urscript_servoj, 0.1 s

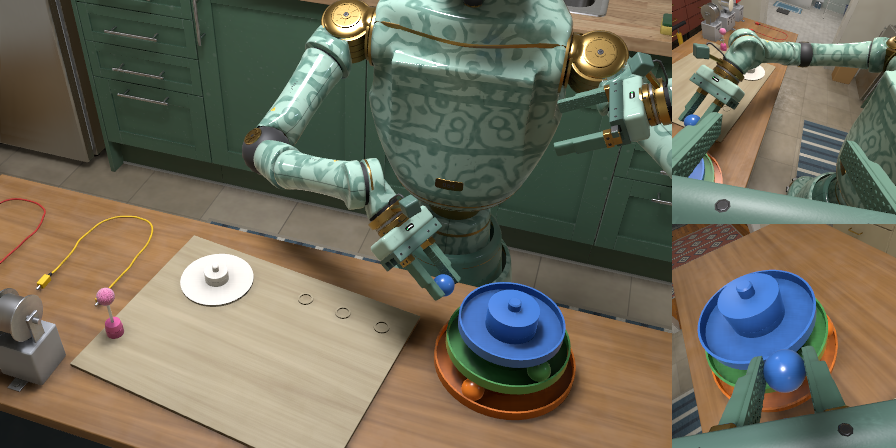R joints 73 20 -59 93 -129 64 -22, 584 61 137, 33 75 -57, 91 -41 -1, 34. L joints 64 47 -4 115 -95 114 -55, 399 199 348, 3 -90 -44, -100 -4 1, 110. Torso joints 273. Camera 1498 162 1043, -72 -22 -65, -29 96 -1
servoj([1.2776, 0.3481, -1.0347, 1.6232, -2.2461, 1.1208, -0.3891]) # right
rq_move(176) # right
servoj([1.1174, 0.8189, -0.0661, 2.0132, -1.6613, 1.9926, -0.9683]) # left
rq_move(0) # left
set_torso([0.273])

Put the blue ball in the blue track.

servoj([1.3553, 0.2448, -1.0479, 1.5293, -2.1951, 1.1461, -0.4456]) # right
rq_move(199) # right
